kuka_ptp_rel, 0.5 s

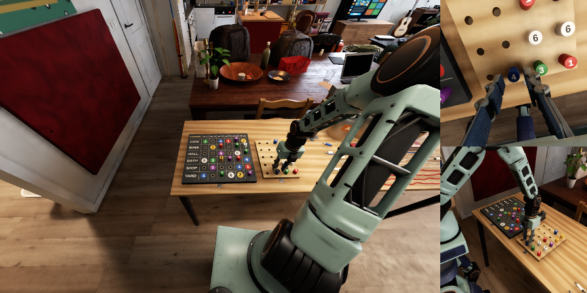R joints 33 38 21 118 -26 29 -1, 439 -114 873, 0 0 -100, 15 -99 0, 36. Torso joints 404. Base. Camera -4 144 1536, 64 8 -77, 12 -99 0

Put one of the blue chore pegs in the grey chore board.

PTP_REL {A1 -0.83, A2 2.41, A3 -1.39, A4 -0.34, A5 -0.98, A6 -2.09, A7 0.50}
